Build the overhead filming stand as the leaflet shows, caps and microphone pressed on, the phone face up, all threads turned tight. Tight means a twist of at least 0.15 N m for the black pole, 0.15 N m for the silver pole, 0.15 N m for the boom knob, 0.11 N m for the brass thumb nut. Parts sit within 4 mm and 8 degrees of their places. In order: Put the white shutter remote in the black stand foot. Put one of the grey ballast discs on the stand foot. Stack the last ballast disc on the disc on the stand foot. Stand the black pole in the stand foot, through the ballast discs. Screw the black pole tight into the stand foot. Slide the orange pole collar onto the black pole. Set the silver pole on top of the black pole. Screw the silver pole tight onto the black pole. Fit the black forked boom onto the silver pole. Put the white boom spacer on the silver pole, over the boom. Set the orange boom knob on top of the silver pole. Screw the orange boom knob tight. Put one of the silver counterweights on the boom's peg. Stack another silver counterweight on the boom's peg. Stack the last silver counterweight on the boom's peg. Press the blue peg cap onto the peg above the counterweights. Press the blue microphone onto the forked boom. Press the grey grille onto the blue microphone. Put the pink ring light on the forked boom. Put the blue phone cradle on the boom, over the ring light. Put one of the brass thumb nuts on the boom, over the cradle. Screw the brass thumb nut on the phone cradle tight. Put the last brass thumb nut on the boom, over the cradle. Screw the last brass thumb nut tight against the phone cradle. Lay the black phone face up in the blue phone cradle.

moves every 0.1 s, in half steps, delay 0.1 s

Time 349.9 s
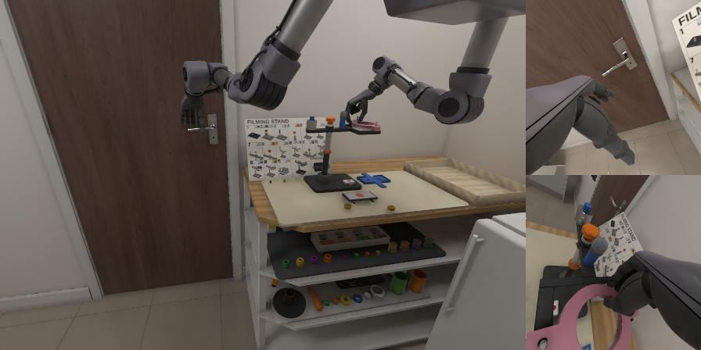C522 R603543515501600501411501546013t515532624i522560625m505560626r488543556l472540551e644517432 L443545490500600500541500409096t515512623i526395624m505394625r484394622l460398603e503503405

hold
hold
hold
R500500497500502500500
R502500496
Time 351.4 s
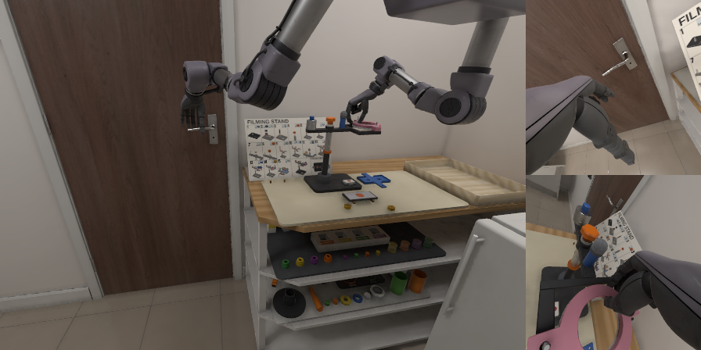C522 R603543514501600501413500550013t515532624i522560625m505560626r488543556l472540551e643517429 L443545490500600500541500409096t515512623i526395624m505394625r484394622l460398603e503503405

hold
hold
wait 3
Rt503518494i499491497m500491496
Rt499500500i500499500m500499500
Rt500499500i500501500m500501500
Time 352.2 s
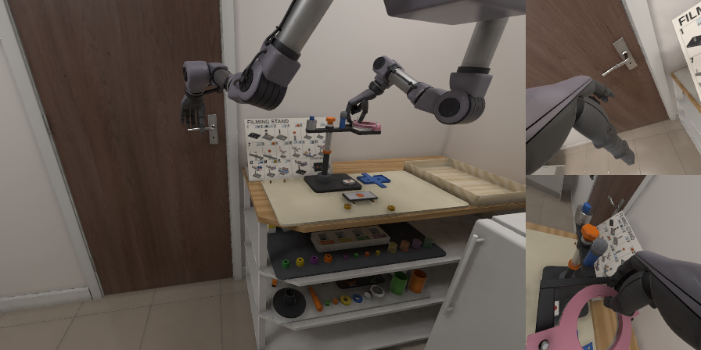C522 R603543514501600500412501548014t515532625i522561625m505560626r488543556l472540551e643517430 L443545490500600500541500409096t515512623i526395624m505394625r484394622l460398603e503503405

hold
Rt500500499i500501500m500501500
R500496500i500501500m500501500
R503476500t500496500i500505500m500505500
R508454501500502500500t500492500i501509500m500509499r500498505l500499504
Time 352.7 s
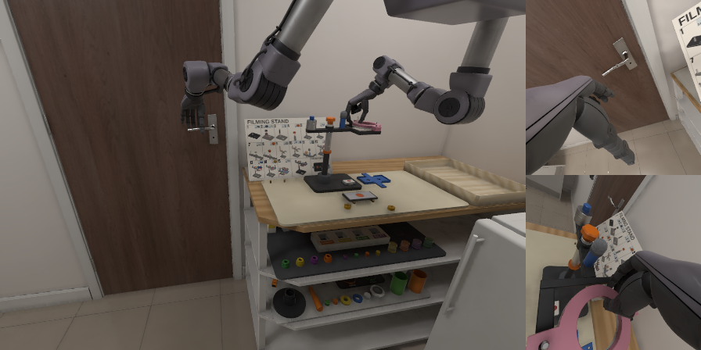C522 R603541514501600500412501548020t515529624i522563625m505564626r488543556l472540551e643517431 L443545489500600500541500409096t515512623i526395624m505394625r484394622l460398603e503503405

R528452500500518500500t500493500r500499505l501497505
R551466500498536501500t500496500m500504499r500499505l501498506
R577486499498552501500i500501500m500501500r500499505l500499504
R594500501500560500500t500501500i500499500r500499505l500500504
R595510500501564502500
